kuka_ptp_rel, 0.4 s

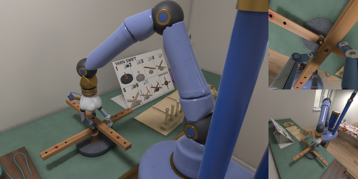R joints 1 22 31 111 -14 50 126, 437 176 957, 0 1 -100, 3 -100 -1, 82, tips 0 2 141, 59 40 146, -61 43 146. Torso joints 530. Base. Camera -169 472 1471, 67 -58 -47, -65 -76 1

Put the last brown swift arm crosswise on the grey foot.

PTP_REL {A1 -2.32, A2 2.18, A3 -1.42, A4 0.92, A5 -2.22, A6 -2.84, A7 2.66}
GRIP(67.2)
